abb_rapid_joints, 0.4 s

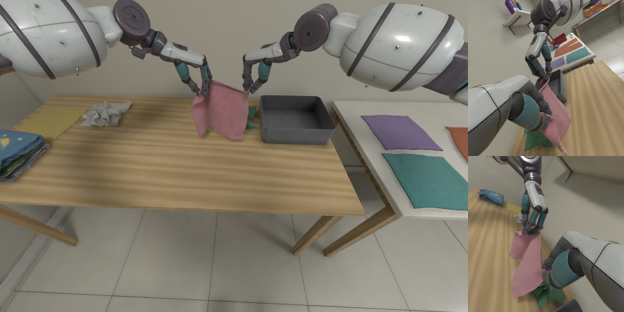R joints 115 46 -83 100 86 -48 5, 802 -62 1087, 12 15 -98, 63 75 20, 0, tips 19 53 151, 26 72 157, 6 60 153. L joints 123 48 -96 90 122 -50 -39, 796 118 1080, 5 -16 -99, -32 93 -17, 0, tips 16 -52 153, 29 -66 155, 4 -70 158. Torso joints 444. Base. Head 0 49. Camera 212 0 1396, 66 0 -75, 0 -100 0
T_ROB_R: MoveAbsJ [114.9,45.8,-83.1,99.7,86.1,-47.6,5.1], vmax, fine, tool0;
T_ROB_R: g_MoveTo 0.0;
T_ROB_R: Set_thumb [19.3,52.8,151.4];
T_ROB_R: Set_index [25.8,72.3,157.1];
T_ROB_R: Set_middle [6.0,60.1,152.7];
T_ROB_L: MoveAbsJ [123.3,47.5,-95.6,90.3,121.8,-49.7,-39.1], vmax, fine, tool0;
T_ROB_L: g_MoveTo 0.0;
T_ROB_L: Set_thumb [15.6,-51.5,152.7];
T_ROB_L: Set_index [29.3,-66.3,155.0];
T_ROB_L: Set_middle [4.3,-69.6,157.7];
Set_torso [443.7];
Set_base [0.0,0.0,0.0];
Set_head [-0.1,48.7];

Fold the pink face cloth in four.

T_ROB_R: MoveAbsJ [115.0,46.0,-83.3,99.6,86.0,-48.3,4.9], vmax, fine, tool0;
T_ROB_R: Set_thumb [24.2,74.5,141.4];
T_ROB_R: Set_index [29.0,42.9,145.9];
T_ROB_R: Set_middle [6.8,53.1,149.4];
T_ROB_L: MoveAbsJ [123.4,48.2,-95.7,90.6,121.4,-48.8,-38.1], vmax, fine, tool0;
T_ROB_L: g_MoveTo 0.5;
T_ROB_L: Set_thumb [25.1,-79.5,140.9];
T_ROB_L: Set_index [28.7,-45.7,145.7];
T_ROB_L: Set_middle [6.3,-51.8,149.8];
Set_base [0.0,0.1,0.0];
